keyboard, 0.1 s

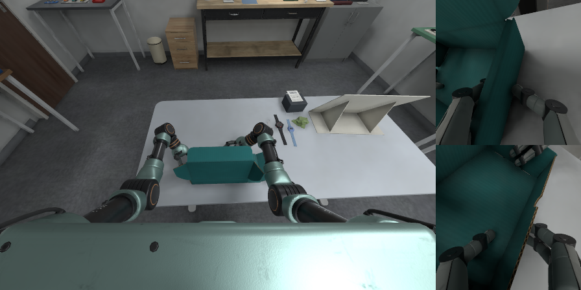R 60 713 397, -63 77 -8, -48 -31 82, 44, tips 0 -30 145, 12 31 146, -12 31 147. L -136 720 322, 49 74 -45, -87 42 -25, 14, tips 0 14 142, 12 -14 144, -12 -19 143. Base. Head 0 57. Camera 741, 0 84 54, 100 0 0

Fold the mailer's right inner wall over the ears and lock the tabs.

R> z7 L> a2 r1
